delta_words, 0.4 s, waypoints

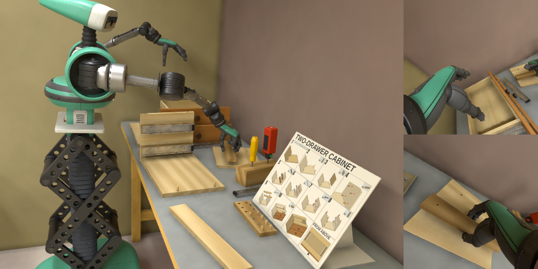R 161 599 1710, -3 100 -1, 100 3 6, 36, tips 16 20 124, 24 71 126, 6 71 126, -10 43 56, -22 41 51. L -129 233 2013, 29 95 -9, -92 26 -28, 96, tips 15 12 123, 21 -106 124, 4 -106 125, -13 -107 122, -28 -104 102. Base. Camera 646, 2 30 95, 100 -5 0

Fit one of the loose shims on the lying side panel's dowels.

R left 1 down 1 tipaway 0 open 10t500493500i499507500m500507500r500499501l500500501 L right 0 B500500500
